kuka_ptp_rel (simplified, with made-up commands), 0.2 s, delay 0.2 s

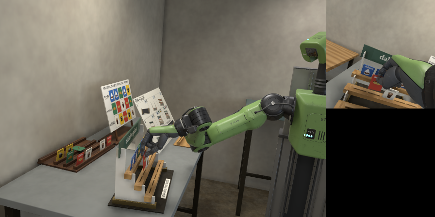R joints 25 53 112 -109 73, 494 -534 159, 28 -30 -91, 12 -93 35, 0, tips 20 50 120, 21 61 126, 5 35 76, -9 33 67. Torso joints 567. Base. Camera 1330 -116 552, -89 -39 -23, -42 91 7

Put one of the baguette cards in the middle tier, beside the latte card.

PTP_REL {A1 -0.70, A2 0.07, A3 -0.04, A4 0.38, A5 0.63}
